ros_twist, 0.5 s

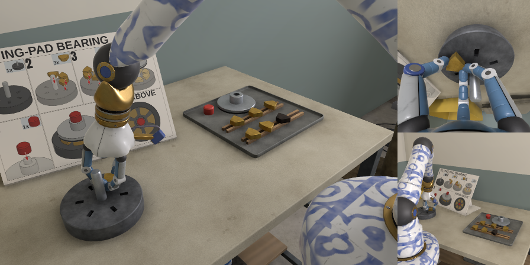R 546 291 51, 14 19 -97, -61 79 7, 18, tips 0 -39 146, 6 2 146, -4 2 144. Base. Camera 27 452 479, 67 -52 -53, -62 -78 -3

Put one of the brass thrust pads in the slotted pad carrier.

twist: {linear: {x: 0.000, y: 0.000, z: -0.001}, angular: {x: 0.00, y: 0.00, z: 0.00}}
gripper: {position: 0.037}
thumb: {thumb_x: 0.000, thumb_y: -0.058, thumb_z: 0.008}
index: {index_x: 0.046, index_y: 0.026, index_z: 0.028}
middle: {middle_x: -0.040, middle_y: 0.022, middle_z: 0.024}
cmd_vel: {linear: {x: 0.000, y: 0.000}, angular: {z: 0.000}}
